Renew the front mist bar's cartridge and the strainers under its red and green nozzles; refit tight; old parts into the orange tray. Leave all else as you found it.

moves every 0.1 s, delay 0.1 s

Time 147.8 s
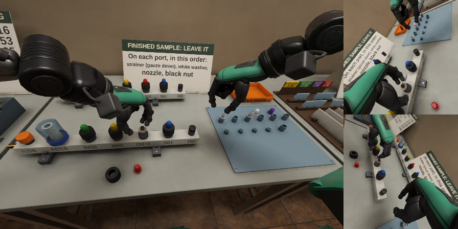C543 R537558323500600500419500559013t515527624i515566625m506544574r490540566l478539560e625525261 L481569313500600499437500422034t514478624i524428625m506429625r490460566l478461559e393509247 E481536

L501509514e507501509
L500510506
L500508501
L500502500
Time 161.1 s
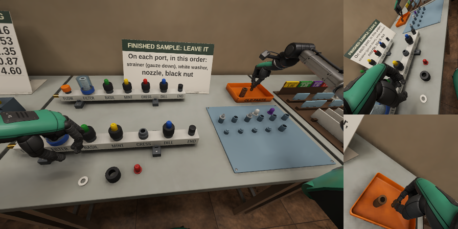C543 R609585401500600500498500600000t516537624i516557625m507545563r490543556l478542551e608544293 L442572292500600500437500422016t515469624i523438625m506438625r491460566l479461559e376526205 E481536

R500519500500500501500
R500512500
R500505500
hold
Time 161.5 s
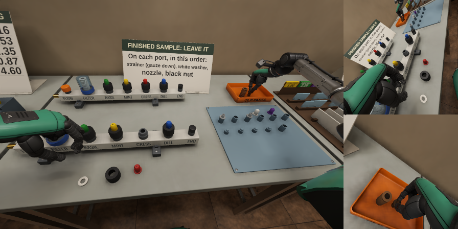C543 R609592401500600500498500600000t515537624i516557625m507545563r490543556l478542551e607547292 L442572292500600500437500422016t515469624i523438625m506438625r491460566l479461559e376526205 E481536

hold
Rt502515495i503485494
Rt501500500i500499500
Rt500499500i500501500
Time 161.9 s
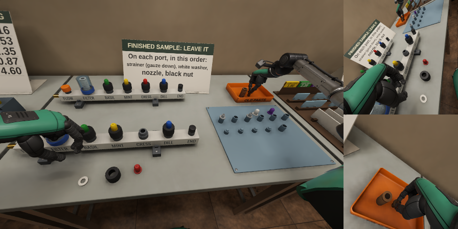C543 R609592401500600500498500600000t515537624i516558625m507545563r490543556l478542551e607547293 L442572292500600500437500422016t515469624i523438625m506438625r491460566l479461559e376526205 E481536

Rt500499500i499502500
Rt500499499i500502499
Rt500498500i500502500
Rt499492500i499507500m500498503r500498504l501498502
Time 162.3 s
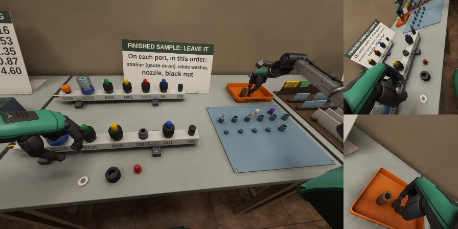C543 R609592401500600500498500600003t516534624i516560625m507545563r490543556l478542551e607547292 L442572292500600500437500422016t515469624i523438625m506438625r491460566l479461559e376526205 E481536

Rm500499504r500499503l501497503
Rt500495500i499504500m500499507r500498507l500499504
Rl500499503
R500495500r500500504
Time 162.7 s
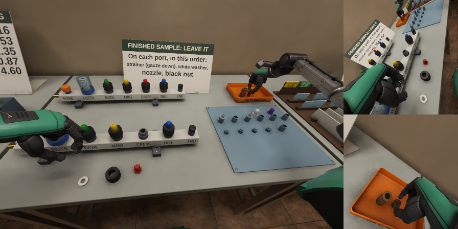C543 R609592401500600500498500600013t515527624i515567625m507544568r490541561l478539555e607547292 L442572292500600500437500422016t515469624i523438625m506438625r491460566l479461559e376526205 E481536

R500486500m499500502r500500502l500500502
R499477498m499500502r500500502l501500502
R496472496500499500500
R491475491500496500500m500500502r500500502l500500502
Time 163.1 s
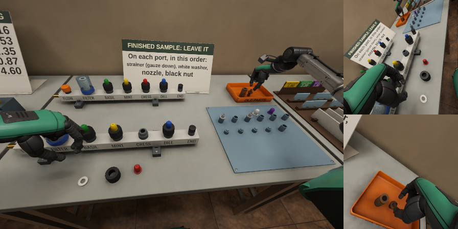C543 R609585400500600500498500600013t515527624i515567625m506544571r490541565l479539557e608546292 L442572292500600500437500422016t515469624i523438625m506438625r491460566l479461559e376526205 E481536

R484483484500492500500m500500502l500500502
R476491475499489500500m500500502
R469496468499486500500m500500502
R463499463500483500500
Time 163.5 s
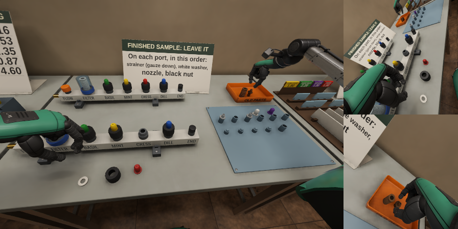C543 R601579392500600500485500599013t515527624i515567625m506543573r490541566l479539559e613542287 L442572292500600500437500422016t515469624i523438625m506438625r491460566l479461559e376526205 E481536

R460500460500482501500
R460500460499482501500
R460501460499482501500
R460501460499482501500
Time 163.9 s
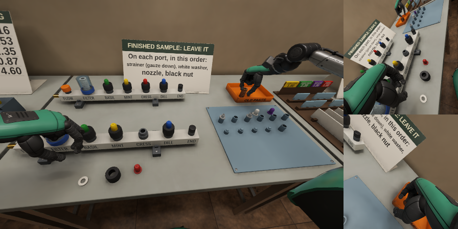C543 R584578376501600501460500592013t515527624i515567625m506543574r490541566l479539559e620534275 L442572292500600500437500422016t515469624i523438625m506438625r491460566l479461559e376526205 E481536

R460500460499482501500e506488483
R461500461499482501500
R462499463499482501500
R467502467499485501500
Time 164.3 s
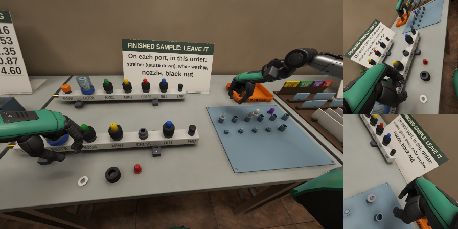C543 R567579359501600500438500578013t515527624i515567625m506543574r490541566l479539559e623528267 L442572292500600500437500422016t515469624i523438625m506438625r491460566l479461559e376526205 E481536

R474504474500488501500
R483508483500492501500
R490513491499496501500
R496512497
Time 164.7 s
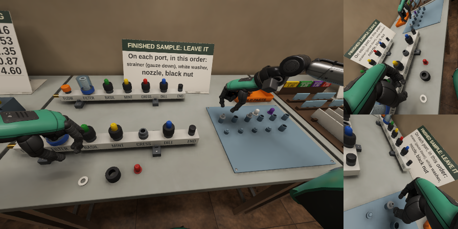C543 R558581349500600501426500568013t515527624i515567625m506543574r490541566l479539559e624526265 L442572292500600500437500422016t515469624i523438625m506438625r491460566l479461559e377526205 E481536

R499506499500499500500
hold
hold
hold
R501507503
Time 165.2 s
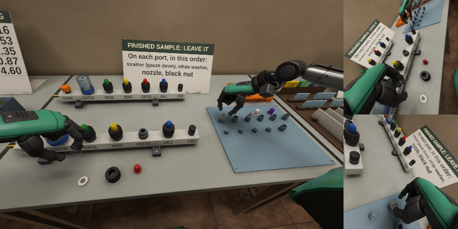C543 R557584348500600500425500567013t515527624i515567625m506543574r490541566l479539559e624526265 L442572292500600500437500422016t515469624i523438625m506438625r491460566l479461559e376526205 E481536

R501515505
R500516503
R500512501
R500507500
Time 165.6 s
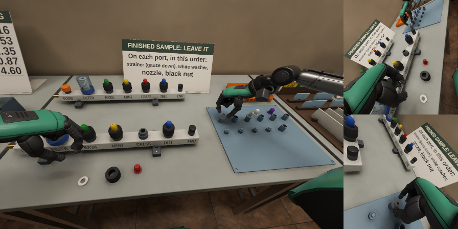C543 R557589350500600500426500567013t515527624i515567625m506543574r490541566l479539559e623527266 L442572292500600500437500422016t515469624i523438625m506438625r491460566l479461559e376526205 E481536

hold
hold
hold
Rt500504500i501495500
hold
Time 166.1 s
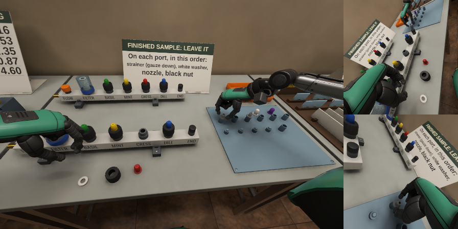C543 R557590350500600500426500567013t515527624i515567625m506543574r490541566l479539559e623528267 L442572292500600500437500422016t515469624i523438625m506438625r491460566l479461559e376526205 E481536

Rt500504500i500495500
Rt500504500i500495500
Ri500495500
Rt500504500i501495500
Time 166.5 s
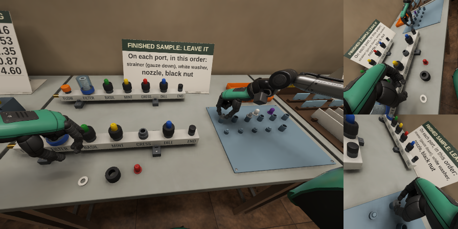C543 R557590350500600500426500567004t515533624i516560626m506543574r490541566l479539559e623528267 L442572292500600500437500422016t515469624i523438625m506438625r491460566l479461559e376526205 E481536

Rt500504500i501495500
Rt500502499i500497499
Rt500507498i501492497m500500498r500500498l500500499
Rt501512496i502487495m500500497r500500497l501500497
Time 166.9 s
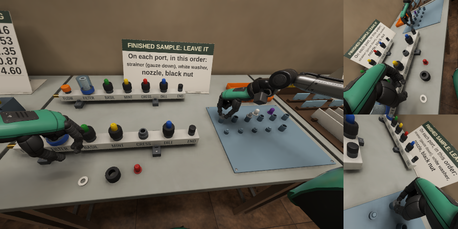C543 R557590350500600500426500567002t515533624i516557626m506543574r490541566l479539559e623528267 L442572292500600500437500422016t515469624i523438625m506438625r491460566l479461559e376526205 E481536

R500496500t501514495i502487495m500500497
R500488500t501515495i502487495m500500497r500500497l501501497
R500482500m500500497r500500497l501501498
R500479500m500500497l500500498
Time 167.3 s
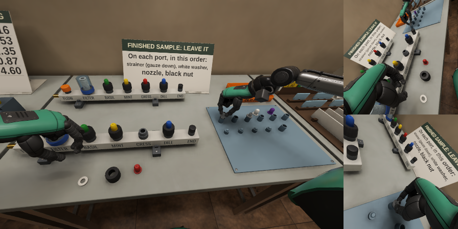C543 R557587350500600500426500567000t515535624i516556625m506544570r490541563l479539556e623527266 L442572292500600500437500422016t515469624i523438625m506438625r491460566l479461559e376526205 E481536

R500475500t502514496m500500497r500500497l500500498
R498469499
R494465497m500500497r500501497l500501498
R488462495
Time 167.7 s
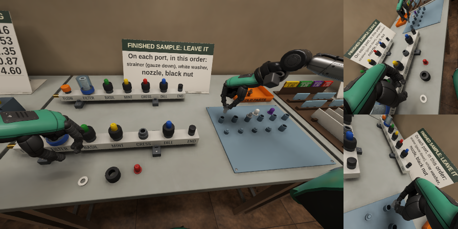C543 R557575349500600501426500567000t515535624i516556625m506544567r490541559l479540553e623526265 L442572292500600500437500422016t515469624i523438625m506438625r491460566l479461559e376526205 E481536

R481465493499499500500m500500497r500501497l500501498
R475471491
R468479488500499500500 L500500500
R462485485500498500500m500501498r499501499l500501499
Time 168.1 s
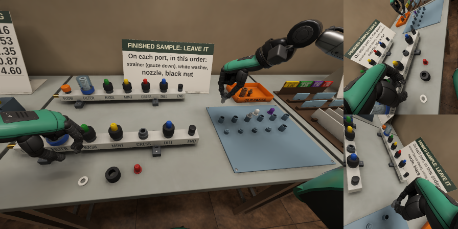C543 R548562346500600500425500566000t515535624i516556625m506544564r490542557l478541551e622529269 L442572292500600500437500422016t515469624i523438625m506438625r491460566l479461559e376526205 E481536

R457491482500498500500
R452496481500498500500
R449499480500498500500e480521535
R448500479500498500500
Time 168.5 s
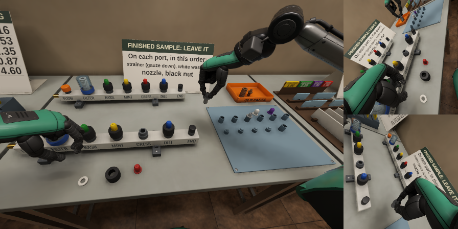C543 R528559338500600500423500564001t515535624i516556625m506545563r490542556l478542551e617537281 L442572292500600500437500422016t515469624i523438625m506438625r491460566l479461559e376526205 E481536

R448499479500498500500
R448499479500498501500
R449500479500498501500
R449500479500497500500
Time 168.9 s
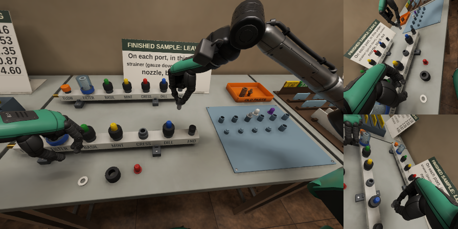C543 R506558329500600500421500562001t515535624i516556625m506545563r490542556l478542551e603544297 L443572292500600500437500422016t515469624i523438625m506438625r491460566l479461559e376526205 E481536

R451501481
R457503483500498500500
R466509486
R476517490e483505506
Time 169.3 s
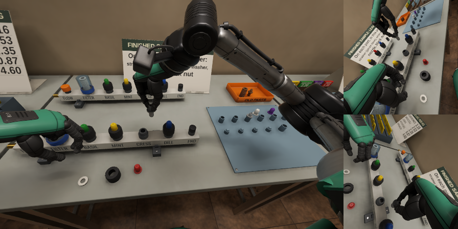C543 R486560321500600500420501559001t515535624i516556625m506545563r490542556l478542551e584548309 L443572292500600500437500422016t515469624i523438625m506438625r491460566l479461559e377526205 E481536

R487522494
R495522497
R499516499
R500507500
